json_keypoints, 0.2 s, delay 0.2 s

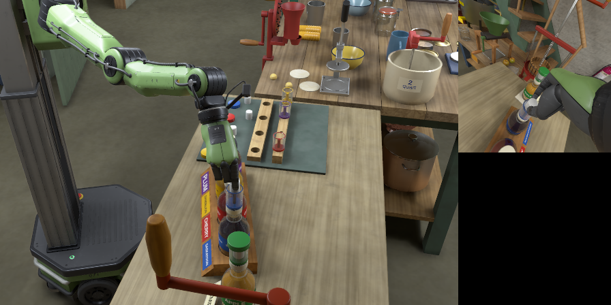R 462 -784 248, 17 -1 -98, -10 -100 0, 8, tips 16 31 124, 16 63 125, 7 45 62, -10 43 56. Base. Camera 306 -1609 941, 14 79 -59, 98 -18 -1
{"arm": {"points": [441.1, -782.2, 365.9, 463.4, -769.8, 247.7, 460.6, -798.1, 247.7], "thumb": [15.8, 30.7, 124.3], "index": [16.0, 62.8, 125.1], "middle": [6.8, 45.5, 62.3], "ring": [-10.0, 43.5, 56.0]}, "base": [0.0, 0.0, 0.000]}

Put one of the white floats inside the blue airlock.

{"arm": {"points": [441.3, -781.5, 360.7, 463.9, -767.9, 242.6, 460.6, -799.0, 242.5], "thumb": [15.3, 28.3, 124.2], "index": [15.7, 65.3, 125.1], "middle": [6.8, 45.5, 62.2]}}
